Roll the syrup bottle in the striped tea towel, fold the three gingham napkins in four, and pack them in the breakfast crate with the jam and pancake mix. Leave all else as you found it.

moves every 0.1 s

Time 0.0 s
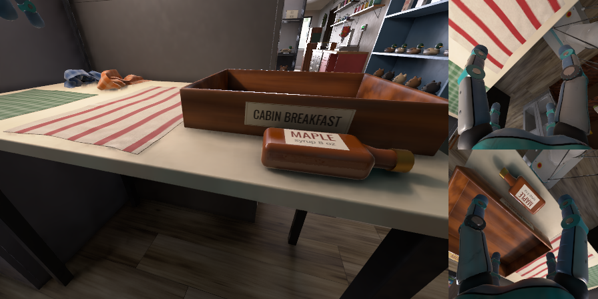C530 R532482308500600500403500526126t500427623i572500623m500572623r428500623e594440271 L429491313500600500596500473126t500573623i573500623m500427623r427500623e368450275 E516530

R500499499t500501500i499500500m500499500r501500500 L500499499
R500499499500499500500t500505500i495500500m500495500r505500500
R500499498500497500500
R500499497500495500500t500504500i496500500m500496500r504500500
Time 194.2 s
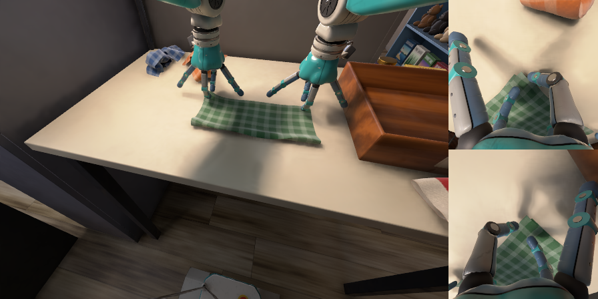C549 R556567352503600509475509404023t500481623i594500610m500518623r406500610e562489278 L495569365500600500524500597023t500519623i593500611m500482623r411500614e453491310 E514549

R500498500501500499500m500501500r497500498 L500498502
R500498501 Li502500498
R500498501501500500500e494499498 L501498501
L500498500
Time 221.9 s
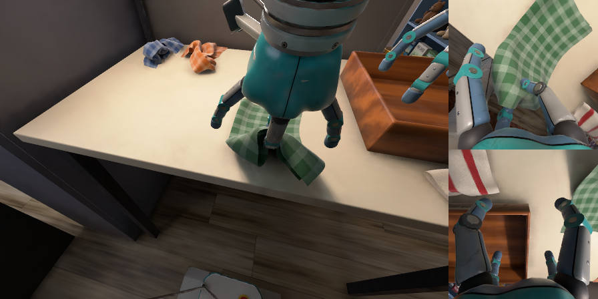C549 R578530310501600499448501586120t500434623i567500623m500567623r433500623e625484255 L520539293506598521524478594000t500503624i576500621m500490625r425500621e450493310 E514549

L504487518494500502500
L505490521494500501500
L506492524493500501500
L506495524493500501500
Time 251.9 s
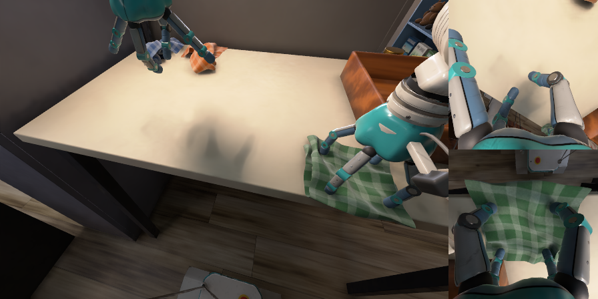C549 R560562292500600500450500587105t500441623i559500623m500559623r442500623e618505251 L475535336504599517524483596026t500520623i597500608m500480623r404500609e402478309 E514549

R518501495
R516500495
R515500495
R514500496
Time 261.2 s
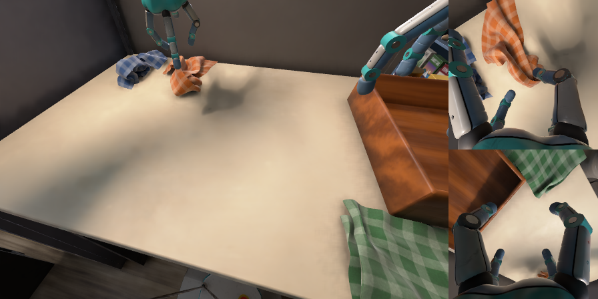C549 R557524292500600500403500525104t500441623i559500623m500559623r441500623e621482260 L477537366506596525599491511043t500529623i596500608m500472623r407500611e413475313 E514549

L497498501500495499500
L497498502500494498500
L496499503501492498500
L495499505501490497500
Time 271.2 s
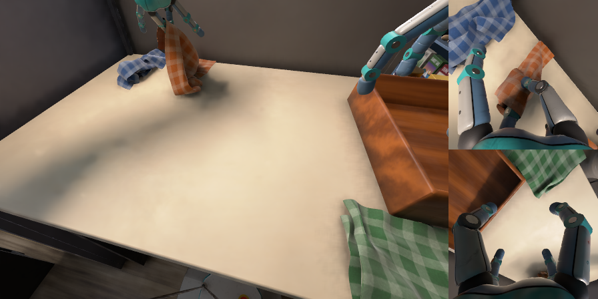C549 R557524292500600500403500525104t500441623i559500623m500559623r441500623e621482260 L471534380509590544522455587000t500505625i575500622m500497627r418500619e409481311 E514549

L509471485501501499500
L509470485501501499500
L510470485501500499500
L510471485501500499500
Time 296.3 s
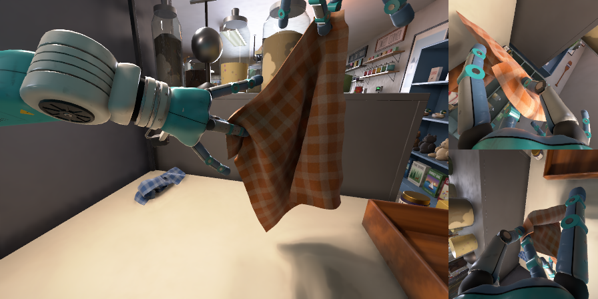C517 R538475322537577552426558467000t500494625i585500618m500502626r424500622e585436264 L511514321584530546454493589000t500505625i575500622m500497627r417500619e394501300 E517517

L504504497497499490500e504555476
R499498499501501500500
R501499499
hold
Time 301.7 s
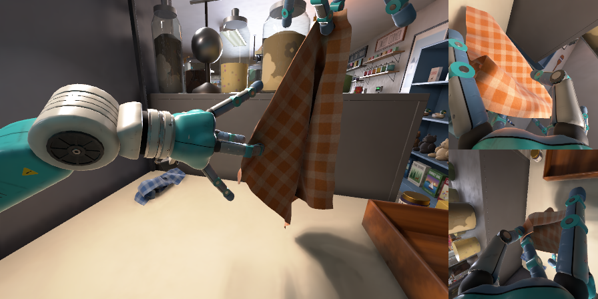C517 R540474322538576552425558469000t500494625i585500618m500503626r424500622e586436264 L514519319587520545454497589034t500524623i596500609m500476623r411500614e401535280 E517517

R508498500 L491504493501502499500e490504487
R508498500 L492504494501502498500r496500497e490503488
R506498499 L494504495500502499500r497500497e493504489
R505498499 L495502496500502499500r497500497e495504491
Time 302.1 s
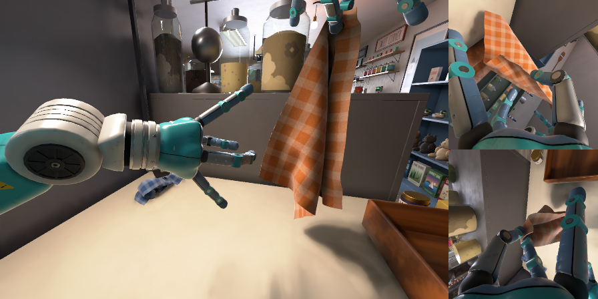C517 R543474322538576552425558469000t500494625i585500618m500503626r424500622e588436264 L510521317588518543457497590034t500524623i596500609m500476623r407500612e398537275 E517517

L497500497r497500497
Lr498500498
Lr496500496
hold
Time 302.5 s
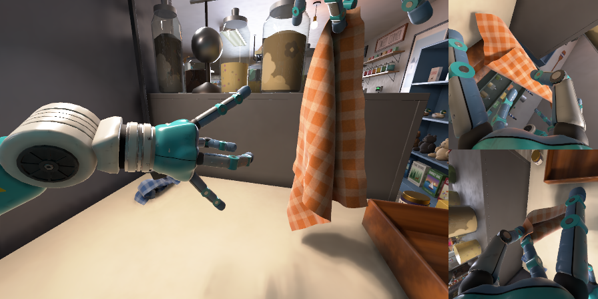C517 R544474322538576552425558469000t500494625i585500618m500503626r424500622e589436263 L510521316589517542458497591034t500524623i596500609m500476623r408500613e397537274 E517517

hold
hold
hold
hold
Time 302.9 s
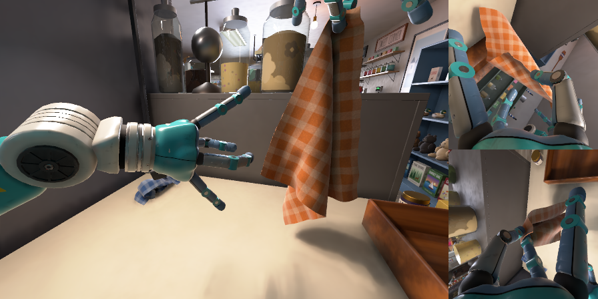C517 R544474322538576552425558469000t500494625i585500618m500503626r424500622e589436263 L510521316589517542458497591034t500524623i596500609m500476623r408500612e397537274 E517517

hold
hold
hold
hold
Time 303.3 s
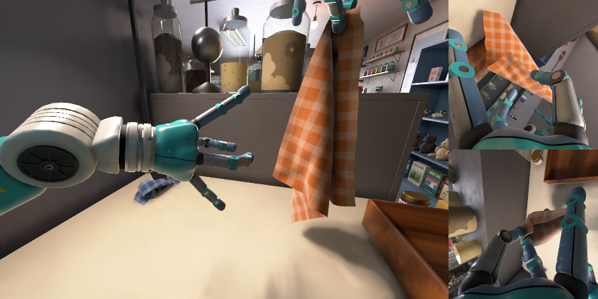C517 R544474322538576552425558469000t500494625i585500618m500503626r424500622e589436263 L510521316589517542458497591034t500524623i596500609m500476623r408500612e397537274 E517517

hold
hold
hold
hold
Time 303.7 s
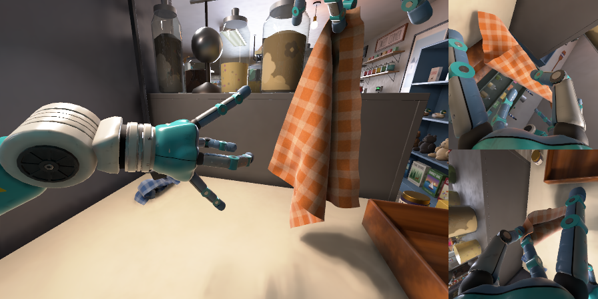C517 R544474322538576552425558469000t500494625i585500618m500503626r424500622e589436263 L510521316589517542458497591034t500524623i596500609m500476623r408500612e397537274 E517517

hold
hold
hold
hold
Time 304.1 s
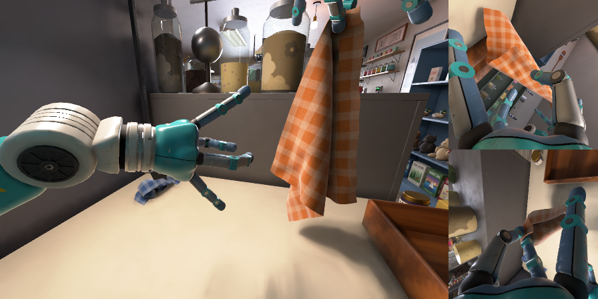C517 R544474322538576552425558469000t500494625i585500618m500503626r424500622e589436263 L510521316589517542458497591034t500524623i596500609m500476623r408500612e397537274 E517517

hold
hold
hold
hold
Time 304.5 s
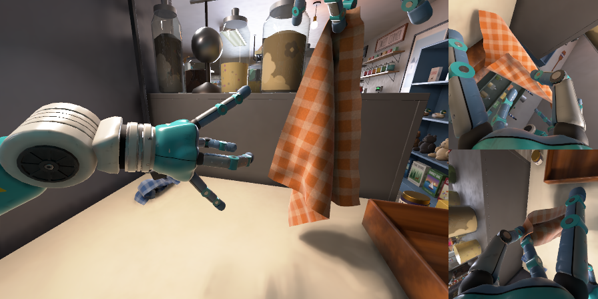C517 R544474322538576552425558469000t500494625i585500618m500503626r424500622e589436263 L510521316589517542458497591034t500524623i596500609m500476623r408500612e397537274 E517517

hold
hold
hold
hold
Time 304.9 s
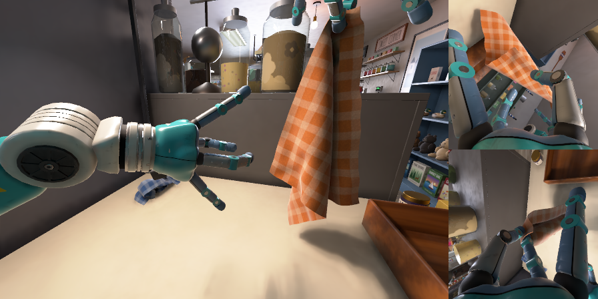C517 R544474322538576552425558469000t500494625i585500618m500503626r424500622e589436263 L510521316589517542458497591034t500524623i596500609m500476623r408500612e397537274 E517517

hold
hold
hold
hold
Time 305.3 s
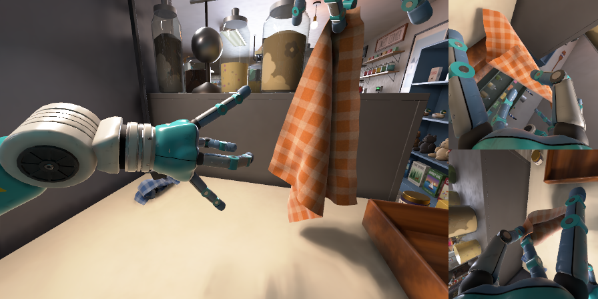C517 R544474322538576552425558469000t500494625i585500618m500503626r424500622e589436263 L510521316589517542458497591034t500524623i596500609m500476623r408500612e397537274 E517517

hold
hold
hold
hold
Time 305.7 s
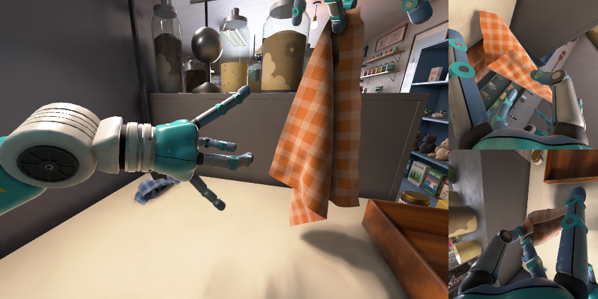C517 R544474322538576552425558469000t500494625i585500618m500503626r424500622e589436263 L510521316589517542458497591034t500524623i596500609m500476623r408500612e397537274 E517517

hold
hold
hold
hold
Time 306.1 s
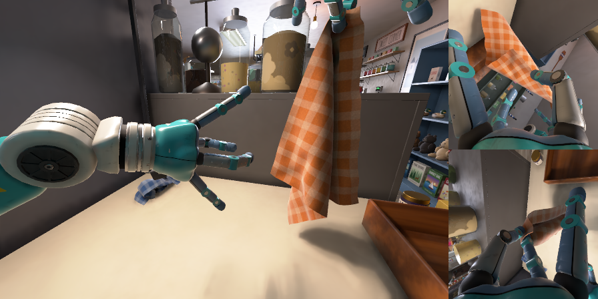C517 R544474322538576552425558469000t500494625i585500618m500503626r424500622e589436263 L510521316589517542458497591034t500524623i596500609m500476623r408500612e397537274 E517517

hold
hold
hold
hold
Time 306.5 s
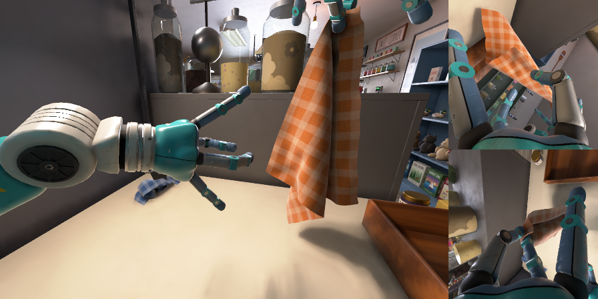C517 R544474322538576552425558469000t500494625i585500618m500503626r424500622e589436263 L510521316589517542458497591034t500524623i596500609m500476623r408500612e397537274 E517517

hold
hold
hold
hold
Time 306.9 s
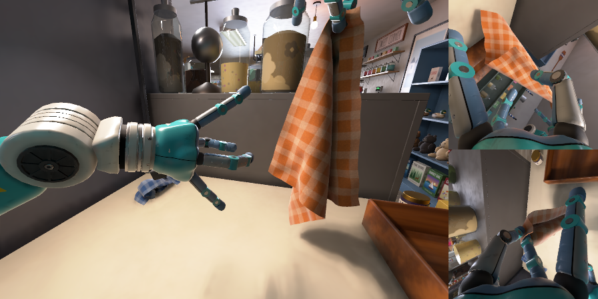C517 R544474322538576552425558469000t500494625i585500618m500503626r424500622e589436263 L510521316589517542458497591034t500524623i596500609m500476623r408500612e397537274 E517517

hold
hold
hold
hold
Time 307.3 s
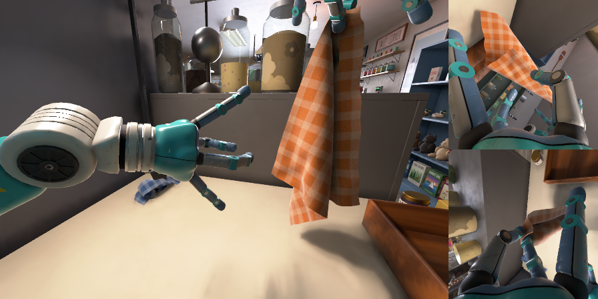C517 R544474322538576552425558469000t500494625i585500618m500503626r424500622e589436263 L510521316589517542458497591034t500524623i596500609m500476623r408500612e397537274 E517517

hold
hold
hold
hold
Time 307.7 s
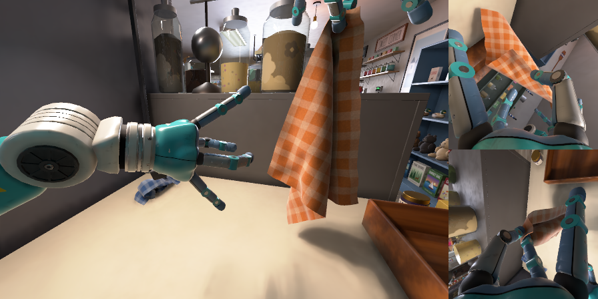C517 R544474322538576552425558469000t500494625i585500618m500503626r424500622e589436263 L510521316589517542458497591034t500524623i596500609m500476623r408500612e397537274 E517517

hold
hold
hold
hold
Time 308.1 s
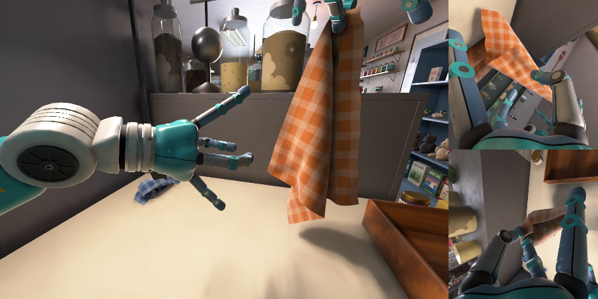C517 R544474322538576552425558469000t500494625i585500618m500503626r424500622e589436263 L510521316589517542458497591034t500524623i596500609m500476623r408500612e397537274 E517517

hold
hold
hold
hold
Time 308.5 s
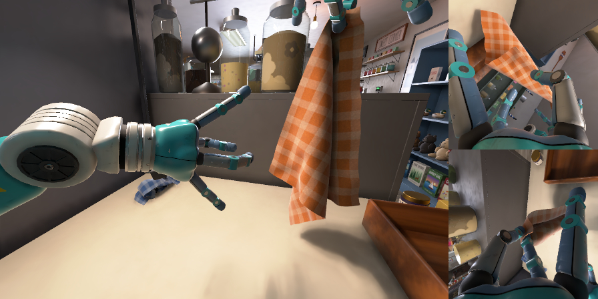C517 R544474322538576552425558469000t500494625i585500618m500503626r424500622e589436263 L510521316589517542458497591034t500524623i596500609m500476623r408500612e397537274 E517517

hold
hold
L501501504502505500500e496493505
L503504508504509500500e491485513
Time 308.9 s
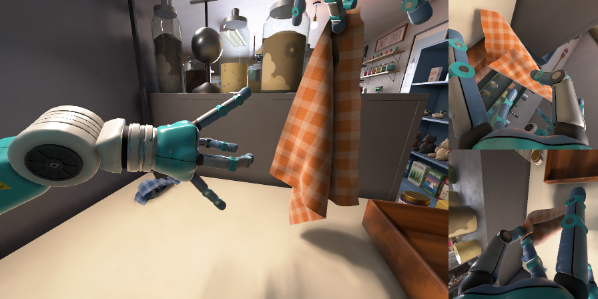C517 R544474322538576552425558469000t500494625i585500618m500503626r424500622e589436263 L510522317591517538462495592034t500524623i596500609m500476623r408500612e396537274 E517517

L503505511505510499500
L503504511505511499500
L503503510505511499500
L503503510505511499500
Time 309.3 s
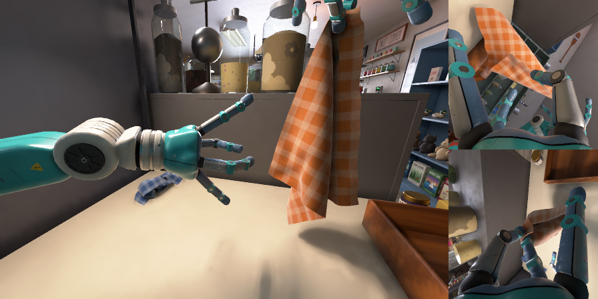C517 R544474322538576552425558469000t500494625i585500618m500503626r424500622e589436263 L512524321596513524477489597034t500524623i596500609m500476623r408500612e391523285 E517517

L503504510505510499500
L503504511505510500500
L503503510505510500500
L502502511505510499500
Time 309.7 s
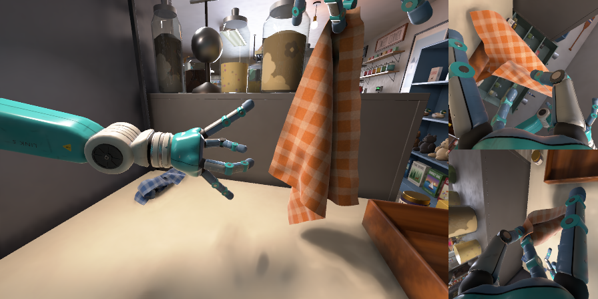C517 R544474322538576552425558469000t500494625i585500618m500503626r424500622e589436263 L513527325599511510492481598034t500524623i596500609m500476623r408500612e393497301 E517517

L504504508505510499500
L504504506505510500500
L506504505503507500500
L509504504
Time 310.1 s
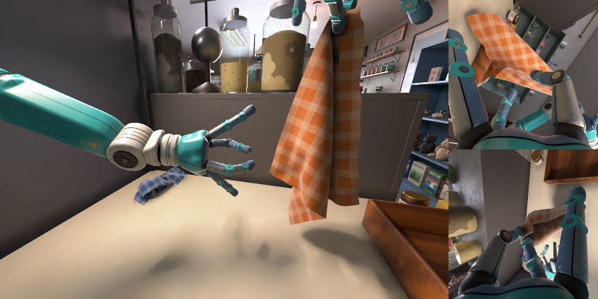C517 R544474322538576552425558469000t500494625i585500618m500503626r424500622e589436263 L516529328600510499503476597034t500524623i596500609m500476623r408500612e402486308 E517517

L512505502
L514504502
L517503502
L517503501
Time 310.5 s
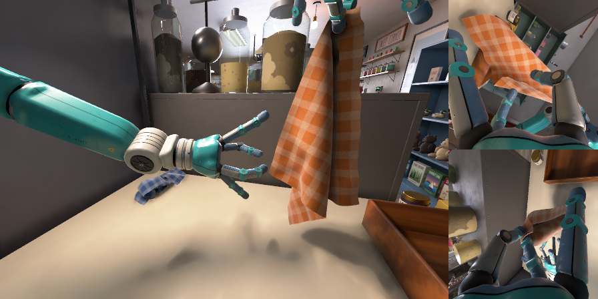C517 R544474322538576552425558469000t500494625i585500618m500503626r424500622e589436263 L522531329600510499504476597034t500524623i596500609m500476623r408500612e408489310 E517517

L510501500
L503500499
hold
hold
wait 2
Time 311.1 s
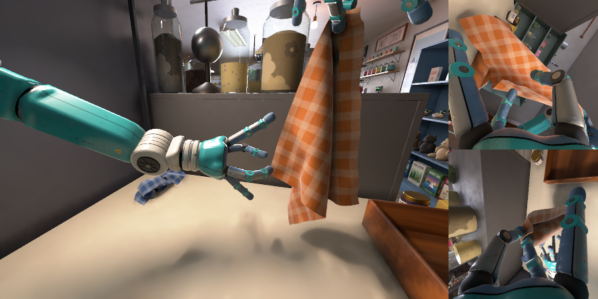C517 R544474322538576552425558469000t500494625i585500618m500503626r424500622e589436263 L524532330599510499503476597034t500524623i596500609m500476623r408500612e410490311 E517517

hold
hold
L503499498
L506499497
L509499497
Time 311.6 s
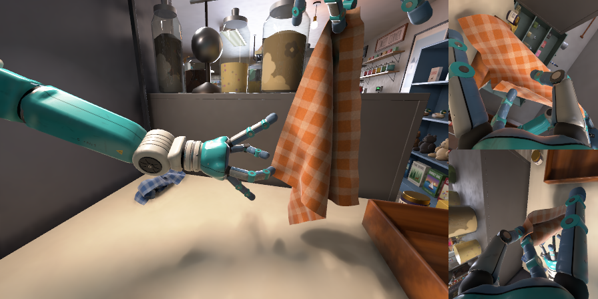C517 R544474322538576552425558469000t500494625i585500618m500503626r424500622e589436263 L525532329599510499503476597034t500524623i596500609m500476623r408500612e411491311 E517517

L510499497
L509500497
L507500497
L504499498
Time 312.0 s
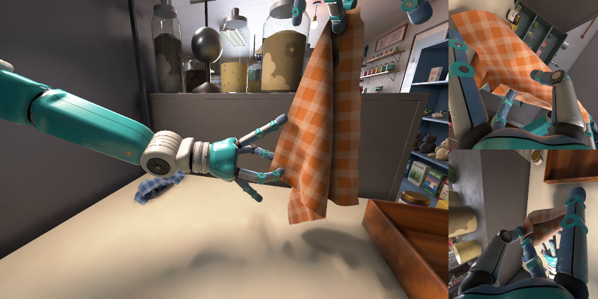C517 R544474322538576552425558469000t500494625i585500618m500503626r424500622e589436263 L529533328599510499503476597034t500524623i596500609m500476623r408500612e413492312 E517517

hold
hold
hold
Lt500496500m500505500
